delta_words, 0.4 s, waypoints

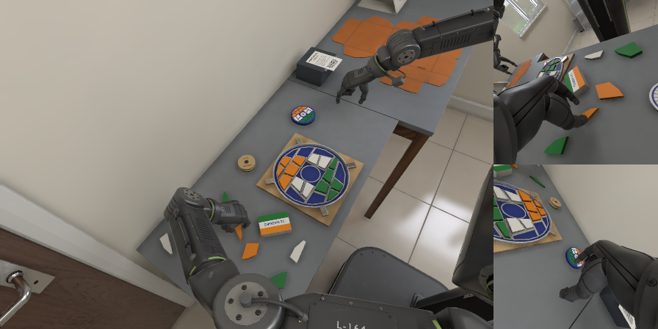R 264 642 645, 0 100 0, -99 0 12, 37, tips 12 5 105, 13 73 105, 5 37 62, -8 34 55, -18 33 50. L -92 714 269, 0 100 0, -96 1 -28, 13, tips 13 -21 105, 13 -57 105, 5 -36 63, -8 -34 56, -18 -33 50. Base. Camera 757, -8 83 55, 100 9 0

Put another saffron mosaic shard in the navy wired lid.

R right 0 close 1t500500500i500500500m500500500r500500499l500500500 L down 28 away 1 tipaway 0 close 1t500500500i500500500m500500500r500500500l500500500 B500500500
